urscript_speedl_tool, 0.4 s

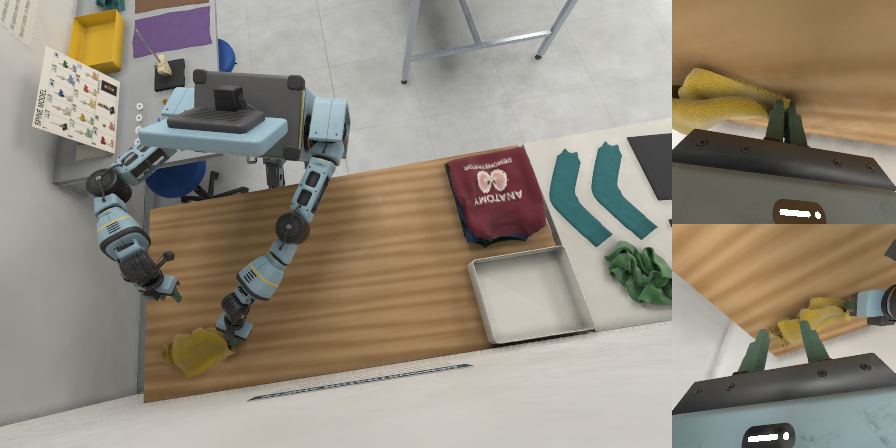R -634 1077 131, -5 96 -29, 99 2 -13, 44. L -474 1252 -9, -28 81 -52, 93 10 -35, 4. Base. Camera 1270, -8 94 32, 100 9 0

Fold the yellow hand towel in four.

speedl(in_tool([0.000, 0.000, 0.000, 0.00, 0.00, 0.00]), a=5) # right
rq_move(154) # right
speedl(in_tool([0.022, 0.033, -0.086, -0.01, 0.09, 0.36]), a=5) # left
rq_move(254) # left
set_base([0.000, 0.000, 0.000])
